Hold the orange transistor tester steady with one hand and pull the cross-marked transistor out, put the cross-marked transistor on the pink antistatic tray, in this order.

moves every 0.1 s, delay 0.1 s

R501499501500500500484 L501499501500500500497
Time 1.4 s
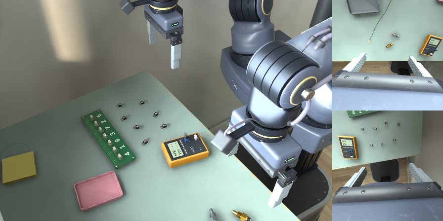C545 R499632433500600500453500588110e532559502 L538630338500600500453500588110e605561378

R503501495501501498500 L500502509499501502500
R506504486502502496469 L498508521497502506494
R509508476503502494500 L496514534496502509500
R512510469503503492461 L496518544496503510492
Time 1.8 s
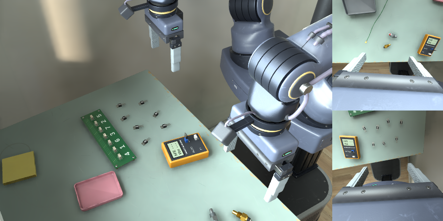C545 R500634429504600502454500589095e531560499 L537632343495600498454500589105e608560379

R513512464503503491500 L495521551495503511500
R513513463503503491475 L494522552495503511497
R513514464504503492500 L494522551495503511500
R513515463504503492483 L493523551495504511497
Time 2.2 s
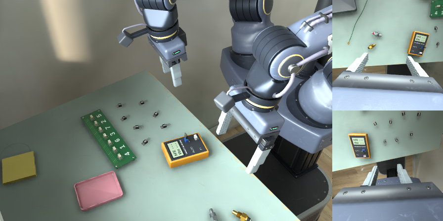C545 R506640412518598508459501591048e524568480 L534643366478597490459500591099e619556386

R512516465503503492500 L493524550496504511500
R512518466503504492500 L491526549496504511500
R511519470503504492500 L490526544495503511500
R510520474503503491500 L490525538495503512500
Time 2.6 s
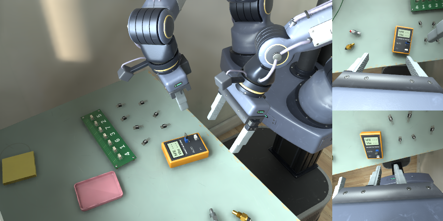C545 R510647398530595511463500593032e520578464 L531653385463592485463500593096e618556387

R507519482503503492500 L490522529496503511500
R505517491503503493500 L490519517497502509500
R503511497502502495500 L492513509498502506500
R501505500 L496506504499501503500
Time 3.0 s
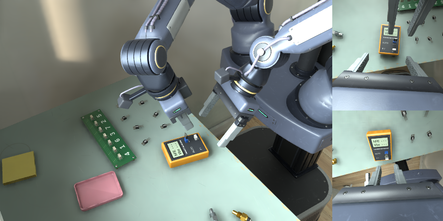C545 R512653393539591514467500594032e518586457 L527661393451586483466500594096e611556388

hold
hold
hold
hold
hold
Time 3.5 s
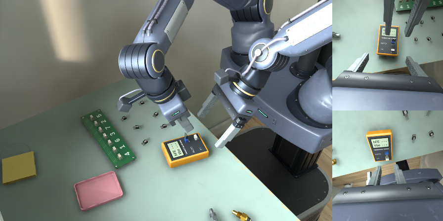C545 R512654392540591514467500594032e518588456 L527662393450585483467500594096e608556389

R501498502 L501499501
hold
hold
hold
R501505501 L494511499
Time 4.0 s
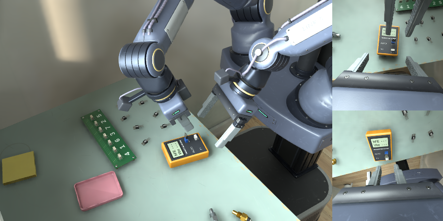C545 R513654393540591514467500594032e518587456 L527662393450585483467500594096e609556389

R501511501 L488523497
R501514501 L485528496
R501513501 L486525496500500500460
R502509501 L491517497500500501460
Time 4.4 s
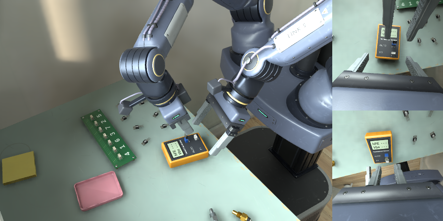C545 R513657393540591514467500594032e517588456 L523669392450585483467500594096e598557389

R501507501 L495509498500500501460
hold
hold
L500499501500500500460
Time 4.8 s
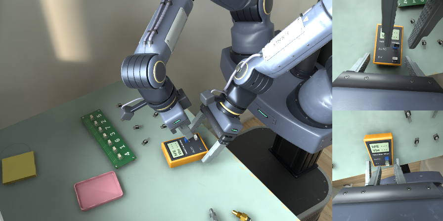C545 R513661393540591514467500594032e517589456 L520674391450585483467500594082e591559388

L500500501500500500460
L500500501500500500490
L501500501499500500490
L501500501500500500490
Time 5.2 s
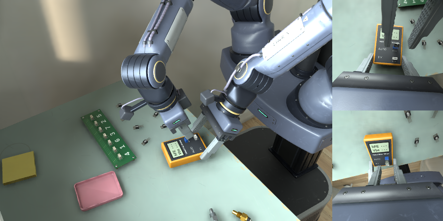C545 R513661393540591514467500594032e517589456 L520674391450585483467500594070e591559388

hold
hold
hold
hold
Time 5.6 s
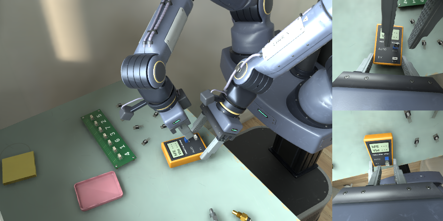C545 R513661393540591514467500594032e517589456 L520674391450585483467500594070e591559388

hold
R501507501500500500490
R500514501
R500515501 L500501501
R500509501
R501504501
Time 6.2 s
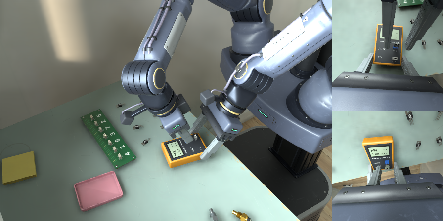C545 R513665393540590514467500594032e516590455 L520674391450585483467500594070e591559388

hold
hold
R500499501500500500478
hold
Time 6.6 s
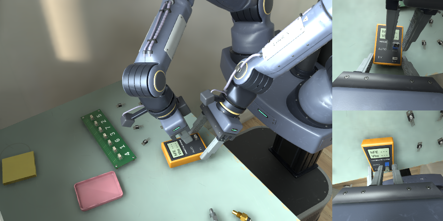C545 R513666393540591514467500594022e516591455 L520674391450585483467500594070e591559388

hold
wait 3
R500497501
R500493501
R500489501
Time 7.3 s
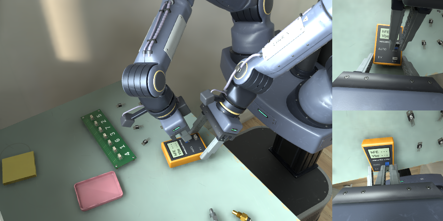C545 R513666393540590514467500594009e516591455 L520674391450585483467500594070e591559388

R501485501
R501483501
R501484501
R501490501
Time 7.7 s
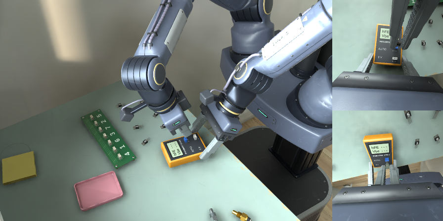C545 R513661393540591514467500594010e517589456 L519674391450585483467500594070e591559388

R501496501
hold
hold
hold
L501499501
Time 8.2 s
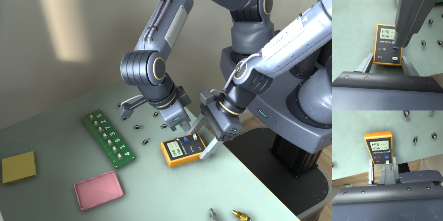C545 R513659393540590514467500594000e517588456 L519674391450585483467500594070e591559388

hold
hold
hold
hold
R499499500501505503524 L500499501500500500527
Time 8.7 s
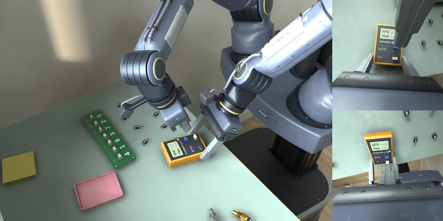C545 R513659393540590514467500594000e517588456 L520674391450585483467500594070e591559388

R498500500501511506500
R497500500501515508500
R495501500502516509500
R494501500502516510500 L501500500
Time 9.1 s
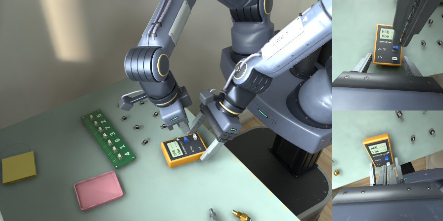C545 R512659393534593510482496598010e519585457 L519674391450585483467500594086e591559388

R495502500502516510500 L501500500
R496501500502517510500
R496502501502516509500 L501498501
R496503501502516509500 L506492503
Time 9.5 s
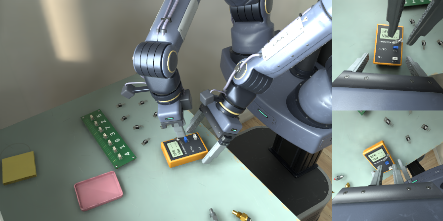C545 R510660392523597507506491599024e523581458 L520674391450585483467500594097e591559388

R497503501502516509500 L511485505
R498502501502516510500 L517480506
R499503502502516510500 L522478507
R499503503502517510500 L525478507
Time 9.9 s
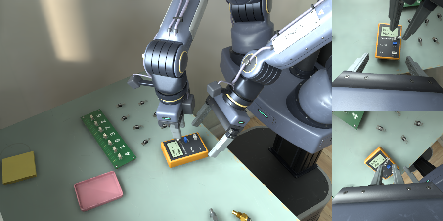C545 R508661392512599506530491595024e528577458 L525668392450585483467500594097e598557389

R499503502502517509500 L526480506
R499502502502517509500 L528482503
R499503503502516510500 L528484501
R500502503502516510500 L524487499
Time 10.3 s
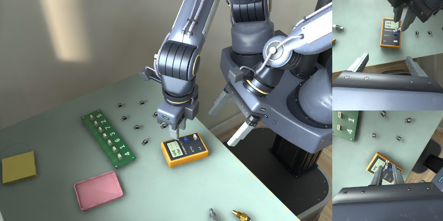C545 R508663393500600508553493585024e534575456 L535660394450585483467499594097e616555389

R500502503502516509500 L519490499
R500502502502514508500 L510494500
R500502503502512507500
R501501502501507504500
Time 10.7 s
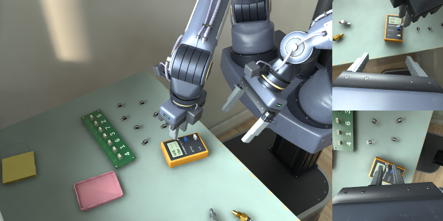C545 R507664394490599512570498571024e540574454 L542657393450585483467499594097e629556390

hold
hold
R499507501
R497514501
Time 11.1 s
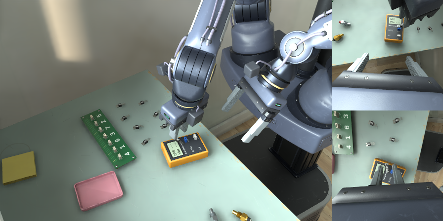C545 R508664394488598513573500568024e542574452 L542657393450585483467499594097e629556390

R497515501
R499509501
R501505501 L501499501
hold
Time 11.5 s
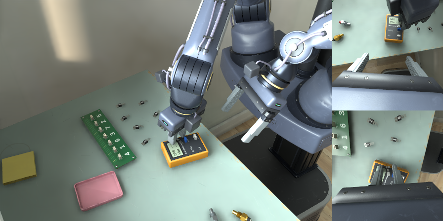C545 R507670394488598513573500568024e541576451 L542657393450585483467500594097e629556390

hold
R500499501500500500476
hold
hold
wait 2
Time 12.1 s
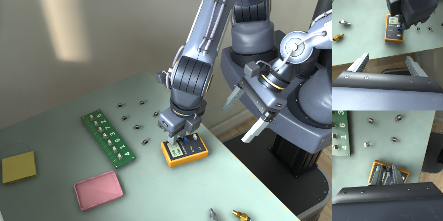C545 R507670394488598513573499568017e541576450 L542657393450585483467500594097e629556390

hold
R501498501
R501493501
R500486501
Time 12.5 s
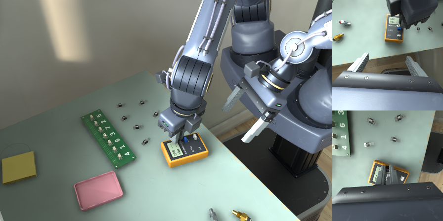C545 R507670394488598513573499568009e541576450 L542657393450585483467500594097e629556390

R500479501
R500476501
R501483502
hold
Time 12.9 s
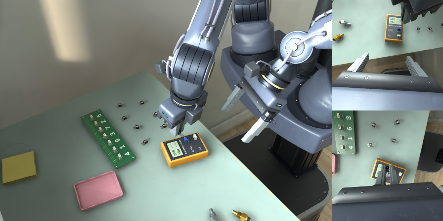C545 R507662394488598513573500568009e542574453 L542657393450585483467500594097e629556390

hold
hold
R493499496500494502500
R485498491500488504500
R480499487500484505500
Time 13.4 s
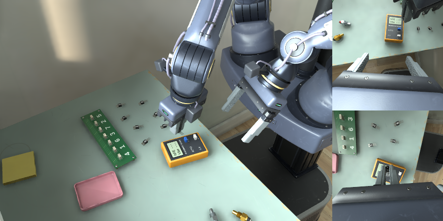C545 R506661393487598513571500571009e542574453 L542657393450585483467500594097e629556390

R477499484500482506500
R475499483501481506500
R475500483501481506500
R476501484500481506500
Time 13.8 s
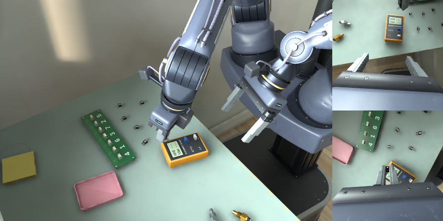C545 R496661387477597510551504586009e539578449 L542657393450585483467500594097e629556390

R476501483500480506500
R476502483501481506500
R475502483501481506500
R476503483500481506500
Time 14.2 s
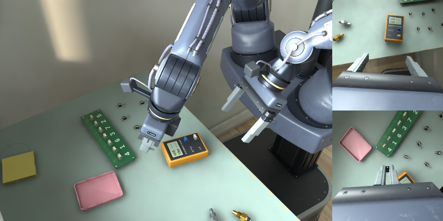C545 R485662379467594503523505597009e535585445 L542657393450585483467500594097e629556390

R476503483500480506500
R477505483500481506500
R477504483500481506500
R477505483500481506500
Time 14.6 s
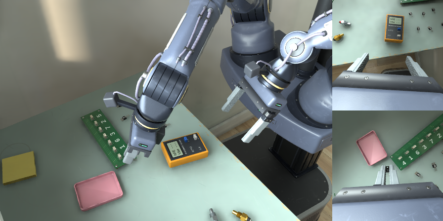C545 R475664371460591493495505600009e531590444 L542657393450585483467500594097e629556390

R477506483501481506500
R478508483501481506500
R480508484500482506500
R482507486500483506500
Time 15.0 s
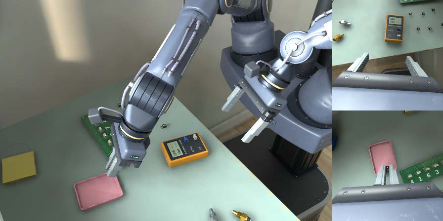C545 R467667365456589485471502596009e527596442 L542657393450585483467500594097e629556390

R486505490500486505500
R493502494500492503500
R498500499499497501500
hold
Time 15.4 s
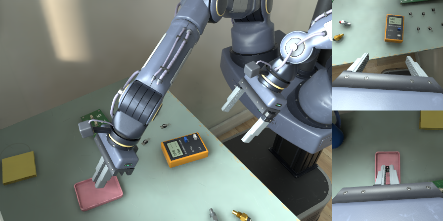C545 R461669360454586476453499588009e523600442 L542657393450585483467500594097e629556390

R500499502
R500501501
R501507501
R501512501
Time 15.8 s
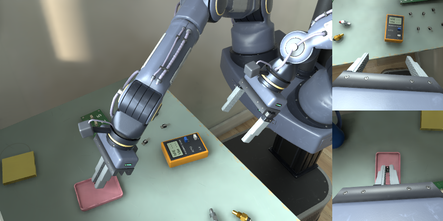C545 R461669360454586475453500588009e523600442 L542657393450585483467500594097e629556390

R501512501
R500507501
R500503501
hold
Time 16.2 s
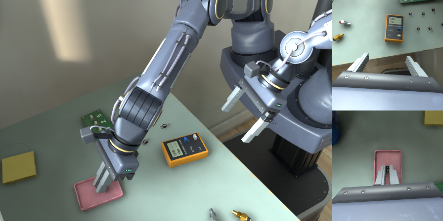C545 R461674360454586475453500588009e523602441 L542657393450585483467500594097e629556390

hold
hold
R501499502500500500513
hold
R501499501
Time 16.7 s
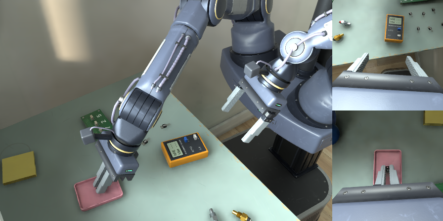C545 R461674360454586476453500588009e523602441 L542657393450585483467500594097e629556390

hold
hold
hold
R500493501
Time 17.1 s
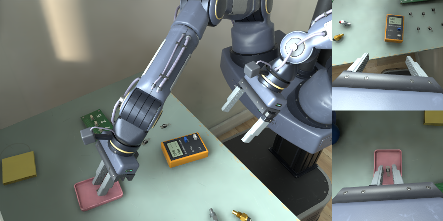C545 R461674360454586476453500588022e523602441 L542657393450585483467500594097e629556390

R500483501
R502471502
R503462503
R504457503
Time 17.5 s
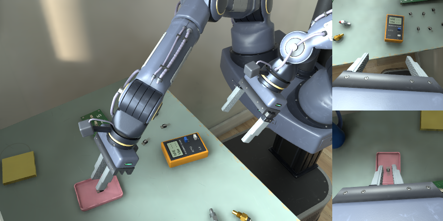C545 R461666360454585475453500588022e524600442 L542657393450585483467499594097e629556390

R504459503
R504470503
R502485502
hold
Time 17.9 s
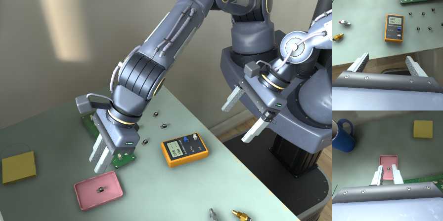C545 R463652361454586475453500588022e525594445 L542657393450585483467500594097e629556390

hold
hold
hold
hold
